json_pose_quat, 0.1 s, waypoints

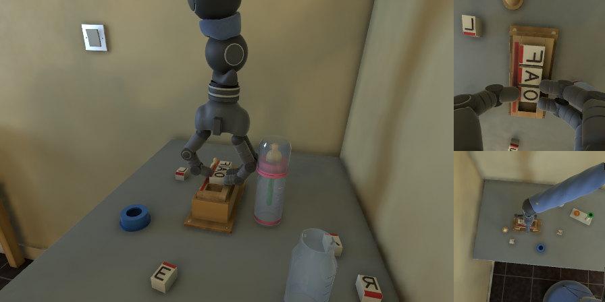R 583 -549 73, 0 5 -100, 20 -98 -4, 27, tips 0 -26 157, 15 24 159, -15 23 159. Base. Camera 123 -755 365, 85 34 -41, 39 -92 3
{"arm": {"position": [0.583, -0.549, 0.073], "rotation": [0.023, -0.995, -0.101, -0.003], "gripper": 0.027, "thumb": [0.000, -0.026, 0.157], "index": [0.015, 0.024, 0.159], "middle": [-0.015, 0.023, 0.159]}, "base": [0.000, 0.000, 0.000]}

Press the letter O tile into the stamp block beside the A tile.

{"arm": {"position": [0.583, -0.550, 0.057], "rotation": [0.024, -0.995, -0.101, -0.001], "gripper": 0.013, "thumb": [0.000, -0.005, 0.147], "index": [0.015, 0.006, 0.151], "middle": [-0.015, 0.005, 0.151]}}
